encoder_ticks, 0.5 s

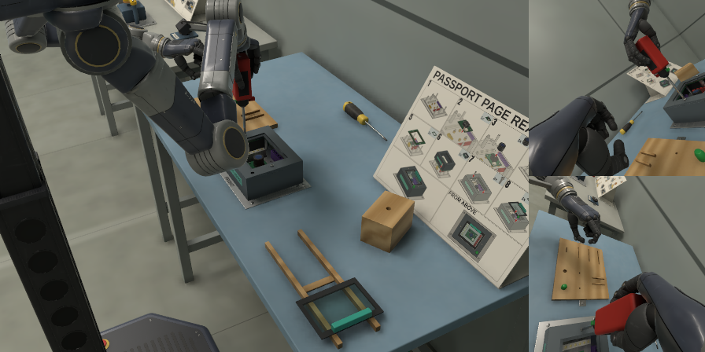R joints 5 36 -52 100 30 -81 1, 425 86 233, 3 1 -100, 56 83 2, 35, tips 1 20 123, 22 66 125, 7 73 126, -13 64 121, -28 65 109. L joints 106 49 -109 77 -38 57 71, 422 312 152, 47 -47 -74, -53 52 -67, 7, tips 18 -31 106, 18 -63 108, 6 -43 74, -10 -41 66, -21 -39 60. Torso joints 754. Base. Camera -27 -1079 845, 32 74 -59, 90 -43 -6
2103,2458,1458,3183,2390,1122,2063,35,1,20,123,22,66,125,7,73,126,-13,64,121,-28,65,109,3259,2606,812,2929,1612,2700,2851,7,18,-31,106,18,-63,108,6,-43,74,-10,-41,66,-21,-39,60,754,0,0,2048

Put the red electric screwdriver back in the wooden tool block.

2125,2468,1460,3152,2484,1134,1939,20,29,62,108,20,49,119,5,58,122,-12,58,119,-28,65,109,3258,2606,812,2928,1612,2700,2852,7,18,-32,106,18,-63,108,6,-44,74,-10,-41,65,-21,-39,60,753,0,0,2048
